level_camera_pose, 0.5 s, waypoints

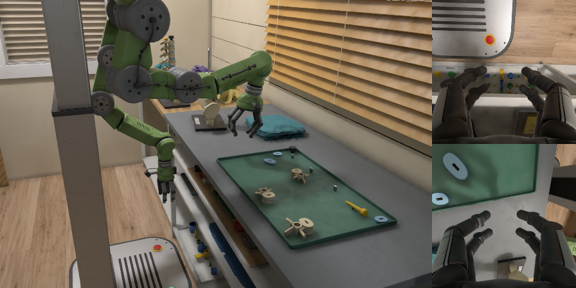R 104 472 1248, -20 98 2, -95 -19 -24, 45, tips 19 -31 147, 18 30 147, -18 30 146, -18 -30 146. L -208 841 1404, 0 100 0, -35 0 94, 59, tips 18 38 146, 18 -38 147, -18 -38 146, -18 38 147. Base. Camera 1320, 1 39 92, 100 -2 0
R526618562480598502405481476045t500500500i500500500m500500500r500500500 L448710601500600500465500594059t500500500i500500500m500500500r500500500 B500500500

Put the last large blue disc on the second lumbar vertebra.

R545625548466590528428495431045 L448710601500600500465500594060i500499500
